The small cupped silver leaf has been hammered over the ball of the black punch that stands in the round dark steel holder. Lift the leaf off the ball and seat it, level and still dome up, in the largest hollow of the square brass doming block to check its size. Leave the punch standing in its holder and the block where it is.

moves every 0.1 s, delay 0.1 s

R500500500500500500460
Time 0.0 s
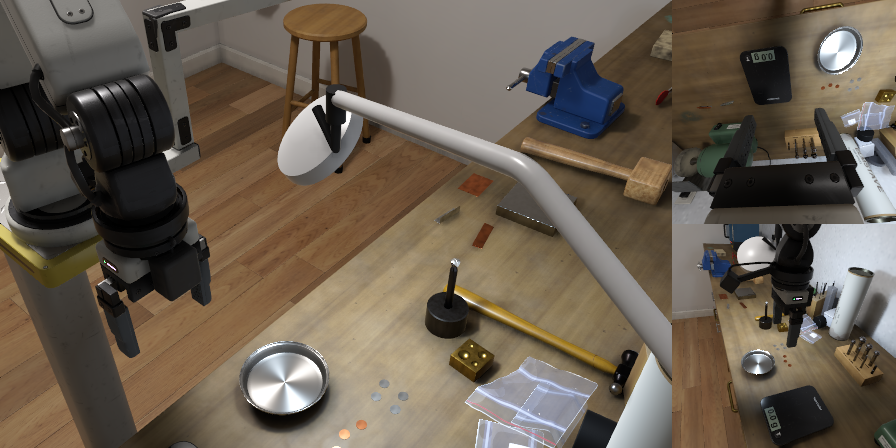C539 R466607350500600500564500576068

R499500502500499501460
R498500505500498502460
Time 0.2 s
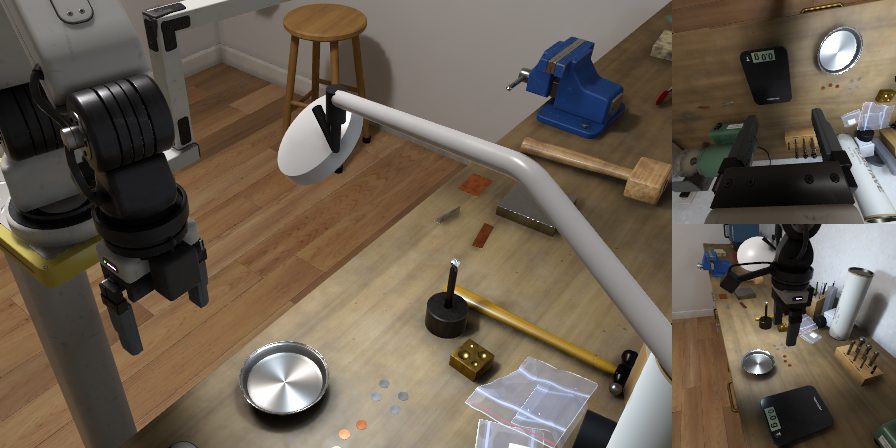C539 R466607350500600500564500577040

R495500511500495504480
R492500518500493506500
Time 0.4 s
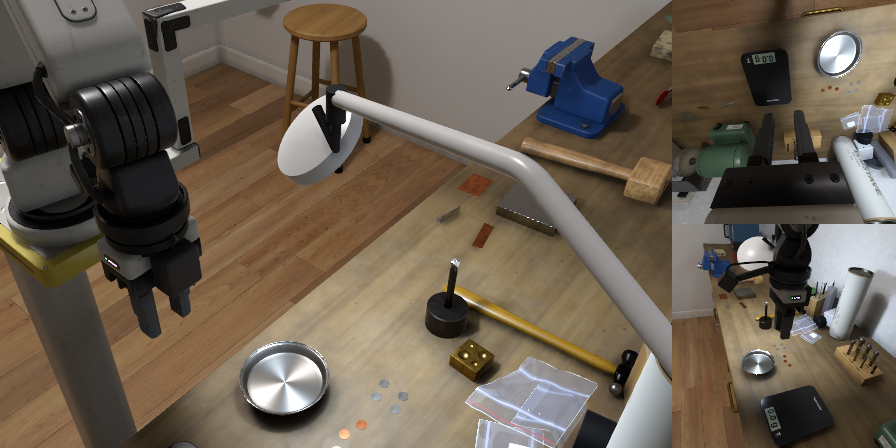C539 R465607352497600500562502579020

R489500527500489509500
R486500534500486511500
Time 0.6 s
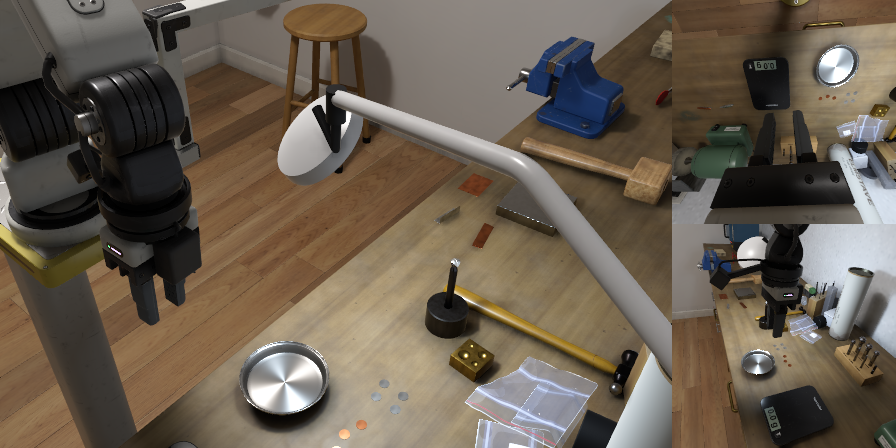C539 R463607357491600499556506583020

R482500541501482514500
R481499548501479517500
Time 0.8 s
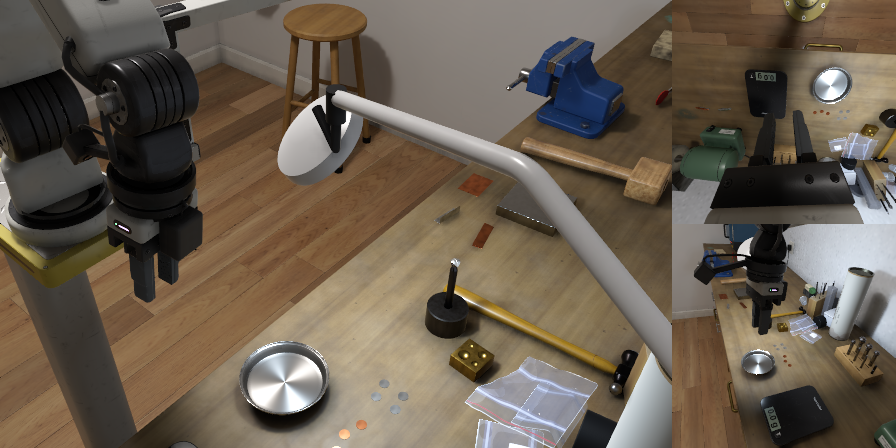C539 R459607366482598498544510589020

R483499550500476517500
R486499549499475516500
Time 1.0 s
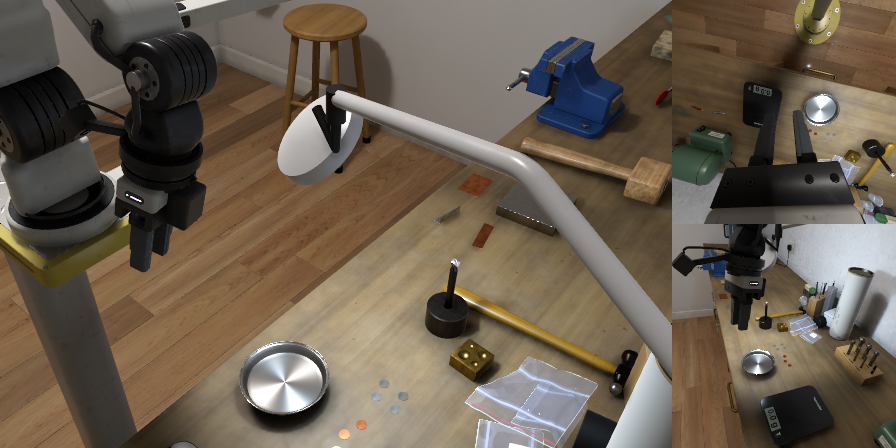C539 R455607376470595494527515595020

R491499545499474515500
R498500541499474513500
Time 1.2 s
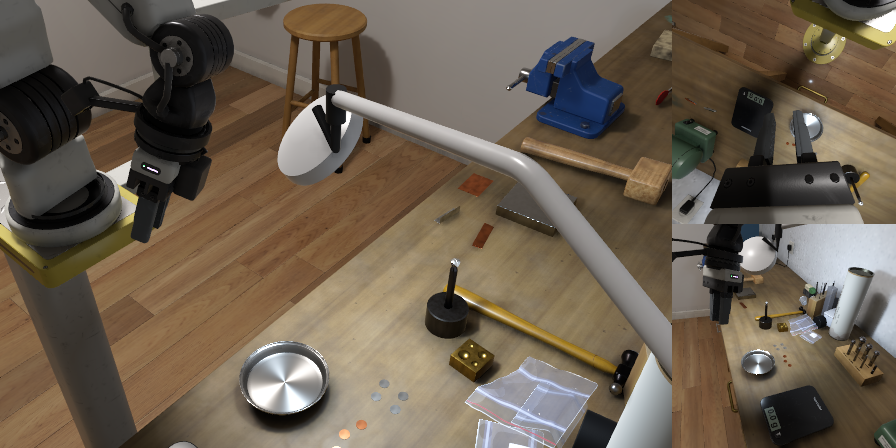C539 R453607386462591486507518598020

R506502537498473511500
R516505534498472510500
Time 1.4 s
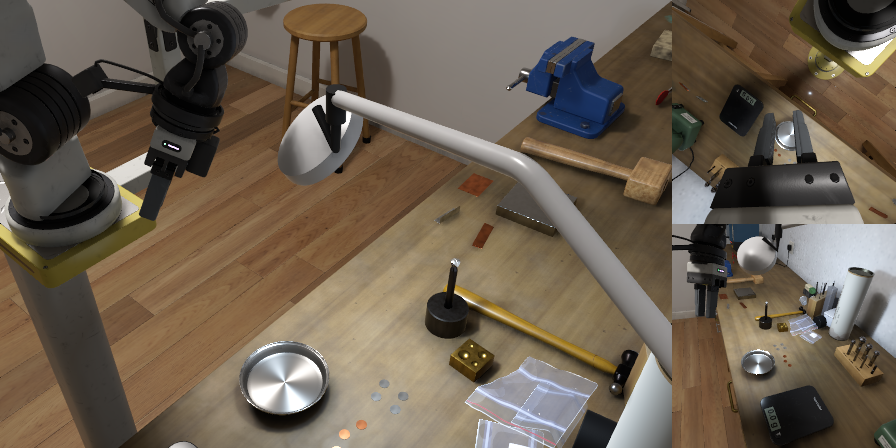C539 R454607394458588477486519597020

R527508532498471509500
R538511530498470507500
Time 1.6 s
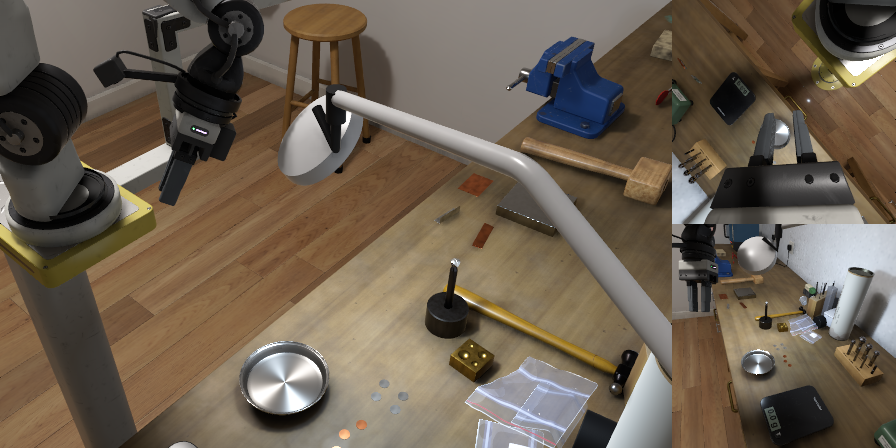C539 R459609400458584466465519592020

R545513529498471506500
R550514526497472506500
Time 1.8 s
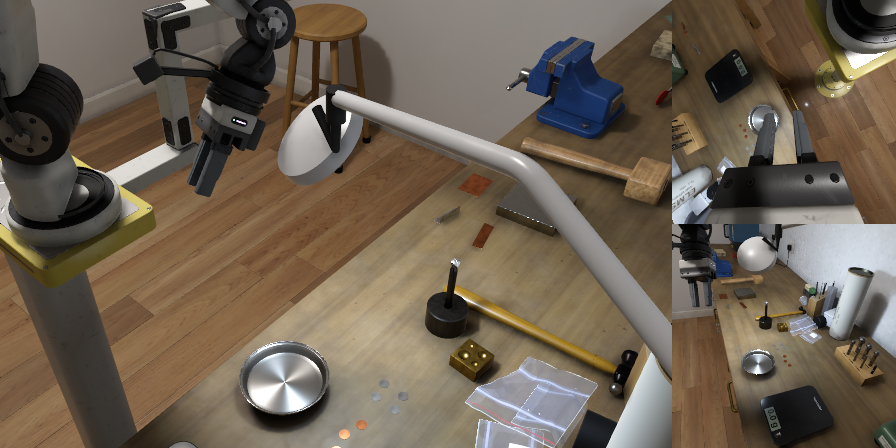C539 R468611406463582456445519582020

R552514523497473506500
R553514520497473505500
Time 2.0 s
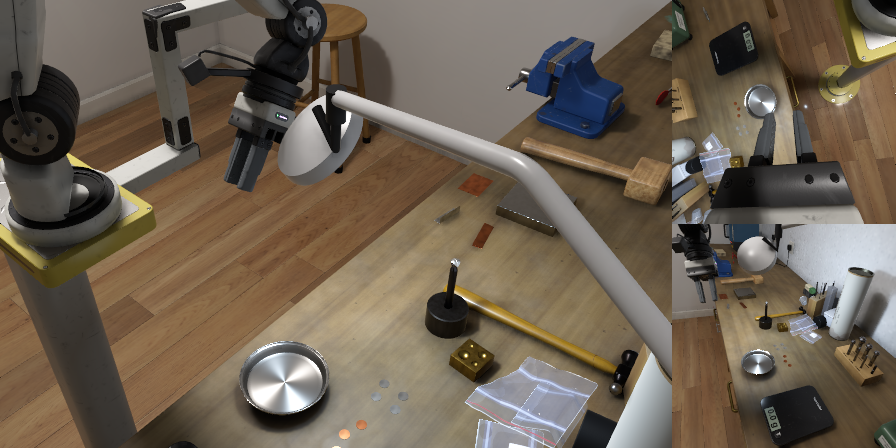C539 R479614411468579447429518569020

R554514516497473505500
R556515512497473505500
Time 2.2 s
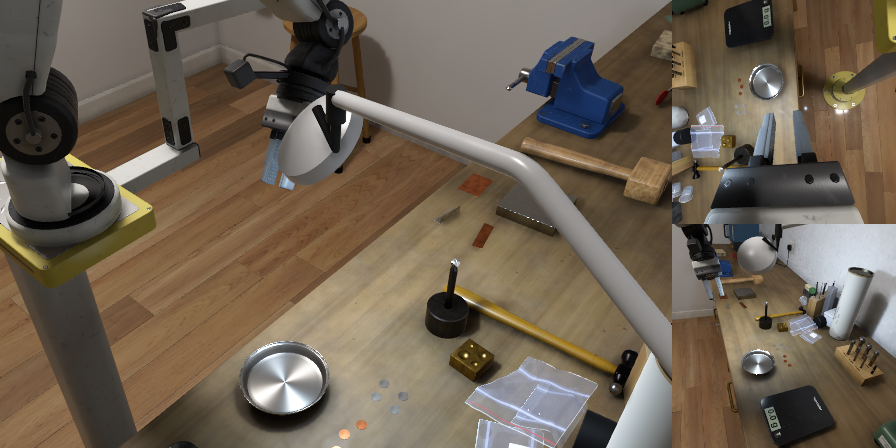C539 R490617415476576440417516553020

R557515508498473506500
R558515503500472506500
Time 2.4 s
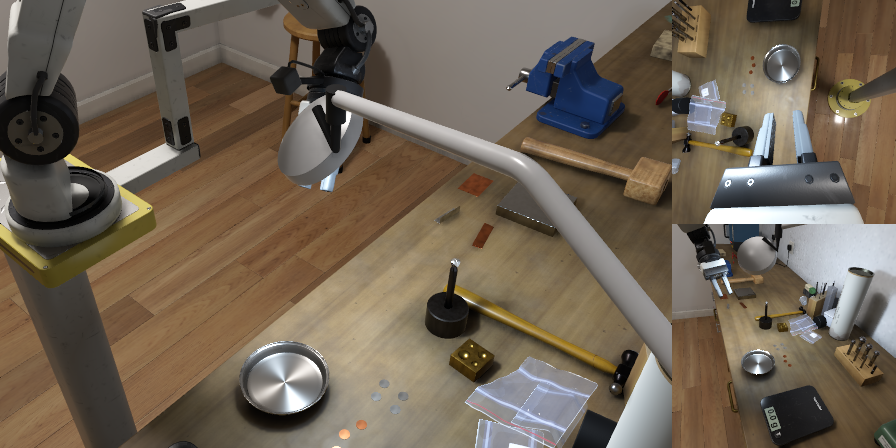C539 R502620417485574435407513535020

R558514497501471506500
R556513491501471505500
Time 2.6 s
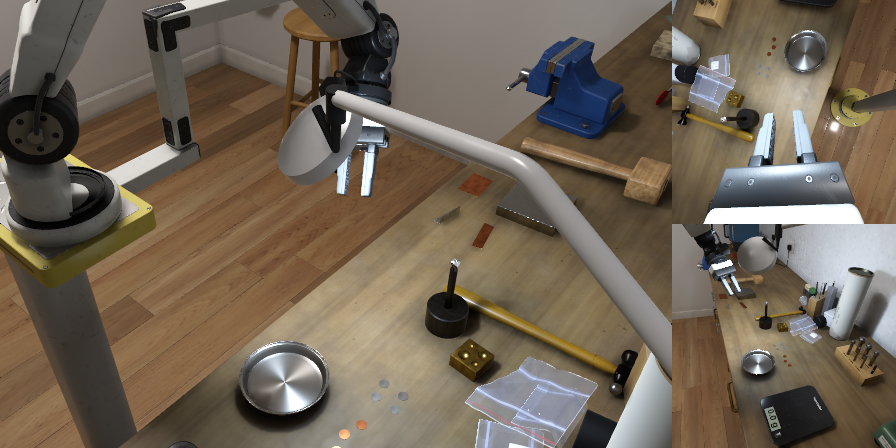C539 R514623417496574433402508516020

R552512488502471505500
R546510487502473504500
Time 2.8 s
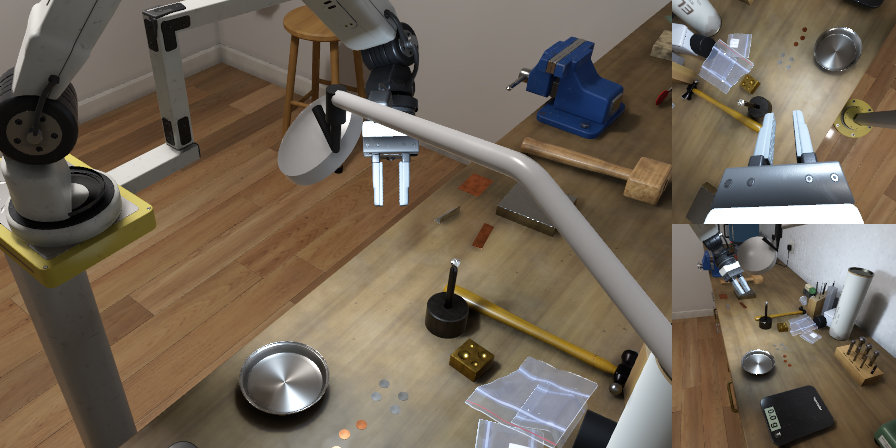C539 R525626414506575434400504495020

R538509487501477503500
R528510487501482503500
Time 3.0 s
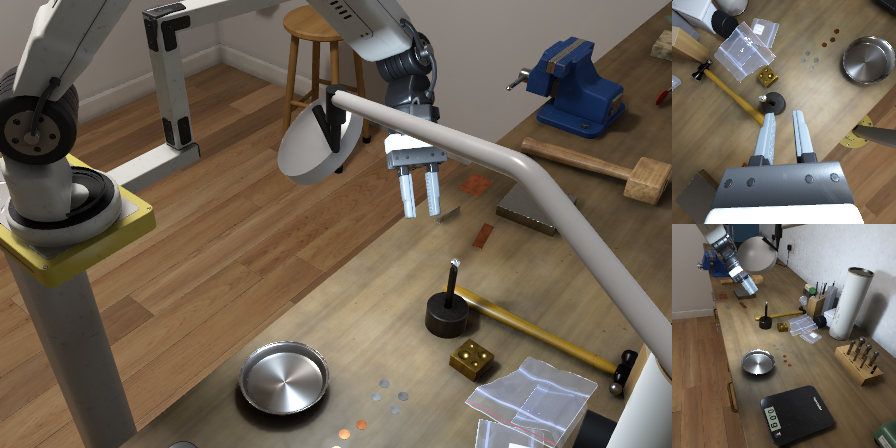C539 R534628412516576437403502478020

R520510489501488502500
R511508492500493501500
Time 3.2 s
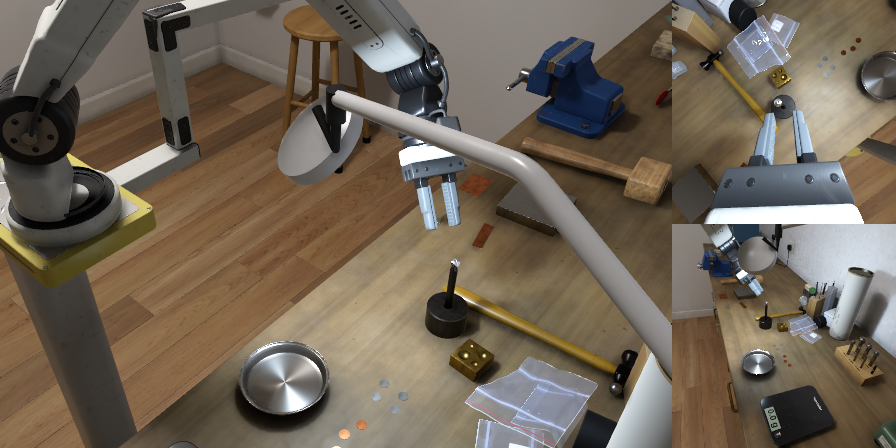C539 R538630410520577439405500469020

R505505495500497500500
hold
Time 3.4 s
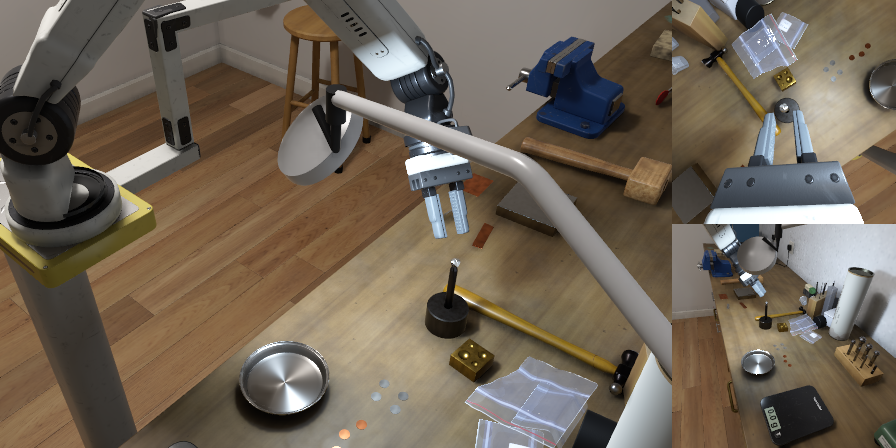C539 R539631408522577440406499466020

R500501499
hold
hold
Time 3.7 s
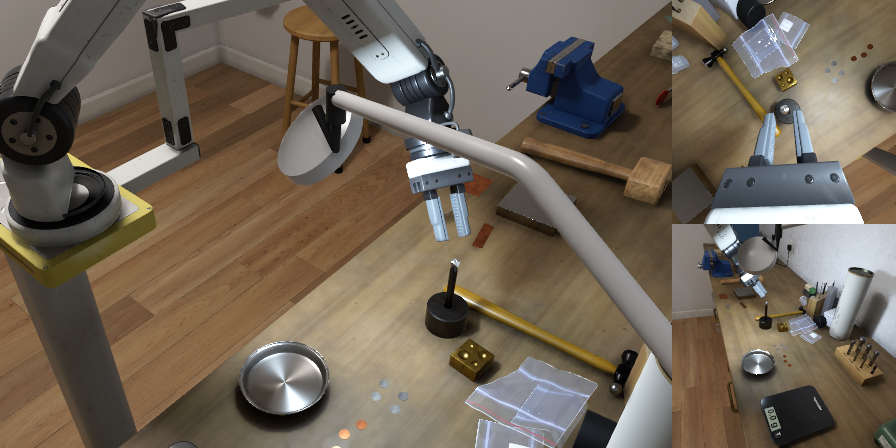C539 R539632408522577440406500466020

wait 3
R501501500
R501502499
R501504497
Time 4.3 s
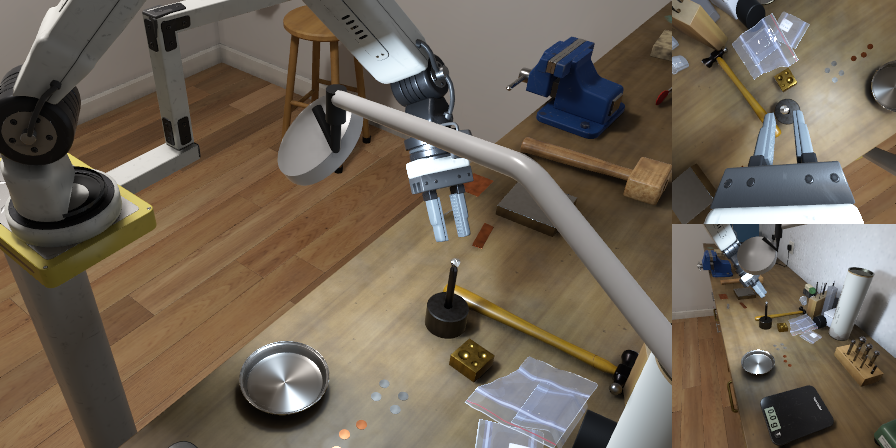C539 R540632408522577440406500466020

R501507496
R502510495
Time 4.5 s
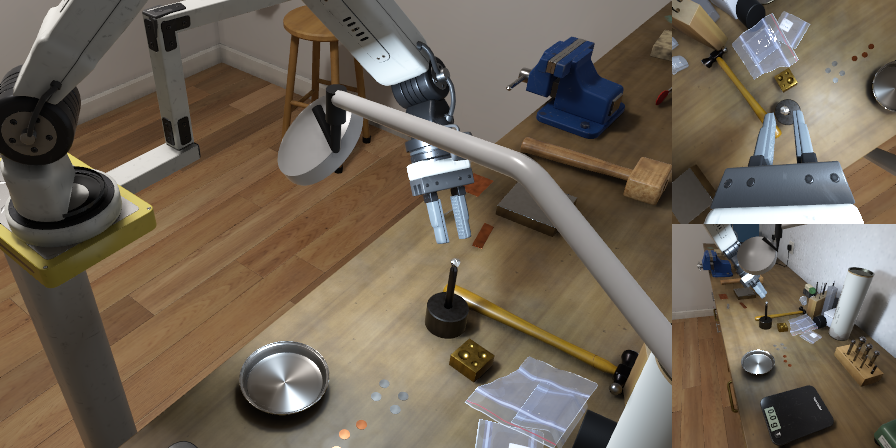C539 R540633407522577440406500466020

R503511494
R502510494
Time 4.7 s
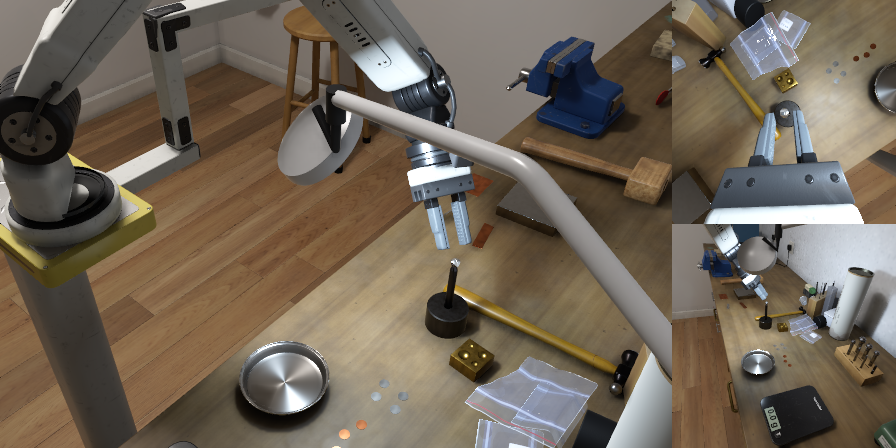C539 R540635406522577440406500466020

R502508496
R501506497
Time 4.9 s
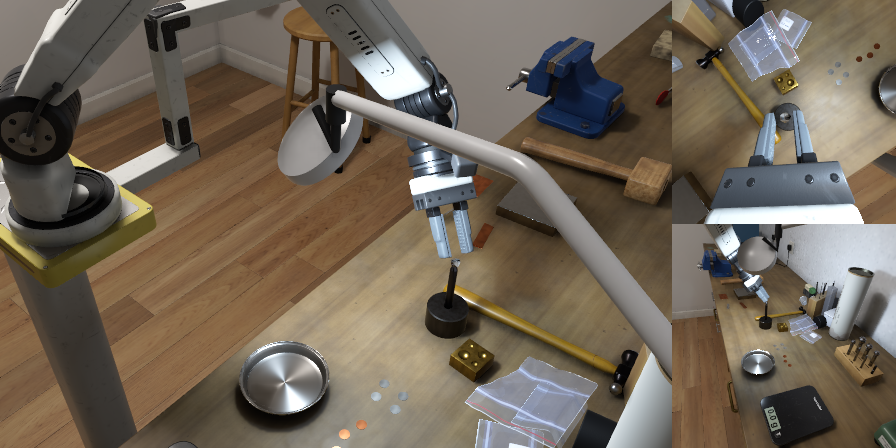C539 R541637405522577440406500466020

R501503498
hold
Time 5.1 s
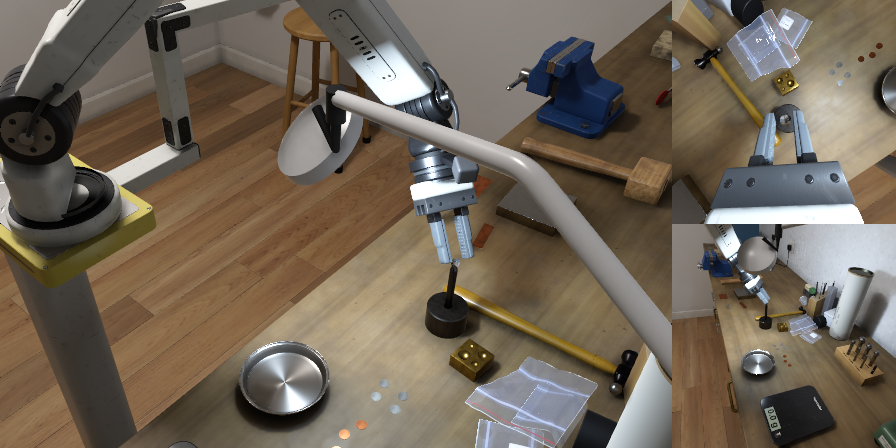C539 R541638405522577440406500466020

hold
hold
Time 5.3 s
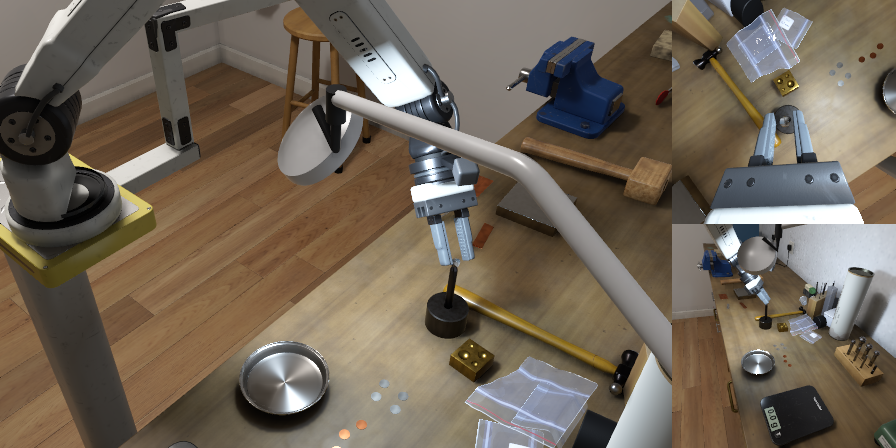C539 R541638405522577440406500466020

R500500500500500500497
R500501500500500500496
hold
R500500500
